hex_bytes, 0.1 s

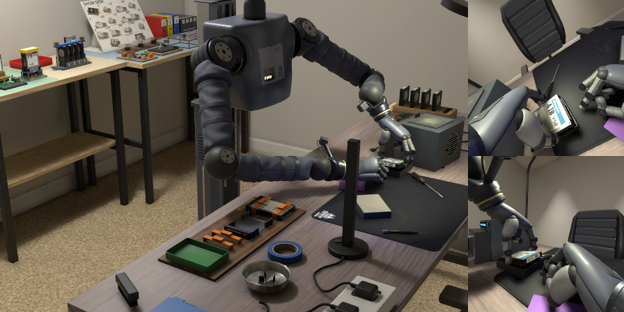R 442 778 1853, 61 62 50, 79 -54 -31, 0, tips 21 44 80, 18 48 124, 6 44 74, -10 40 66, -22 39 59. L 496 755 1917, -6 99 -12, -83 2 56, 63, tips 14 -8 125, 24 -86 126, 6 -87 125, -10 -43 56, -22 -42 51. Base. Camera 798, 0 36 93, 100 1 0

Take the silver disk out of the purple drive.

8007FF806800800800FFF8008008008008008008008008008008008008008008008008008008008008007F9800800800800800800800800800800800800800800800800800800
